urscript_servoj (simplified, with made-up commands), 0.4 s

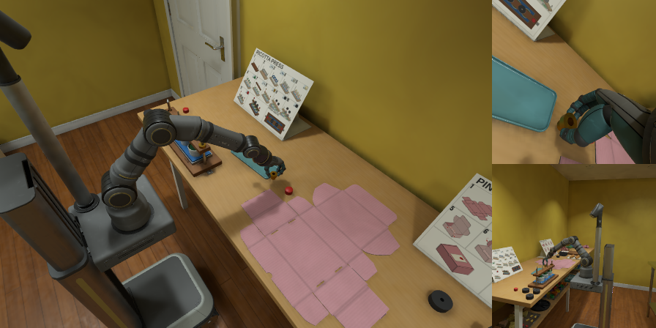R joints 15 33 -3 91 9 19 -10, 593 -148 926, 0 0 -100, 97 -26 0, 23, tips 12 22 104, 21 57 105, 5 57 105. Torso joints 539. Base. Camera 42 -739 1780, 41 58 -71, 82 -58 0
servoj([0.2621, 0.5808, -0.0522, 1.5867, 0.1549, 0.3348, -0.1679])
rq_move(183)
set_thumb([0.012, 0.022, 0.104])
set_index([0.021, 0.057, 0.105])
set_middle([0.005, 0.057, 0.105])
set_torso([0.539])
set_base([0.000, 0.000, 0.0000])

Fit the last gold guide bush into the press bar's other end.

servoj([-0.0863, 0.3262, -0.2244, 1.8247, -0.0018, 0.3557, 0.1187])
rq_move(231)
set_thumb([0.013, 0.031, 0.102])
set_index([0.020, 0.052, 0.104])
set_middle([0.005, 0.053, 0.103])
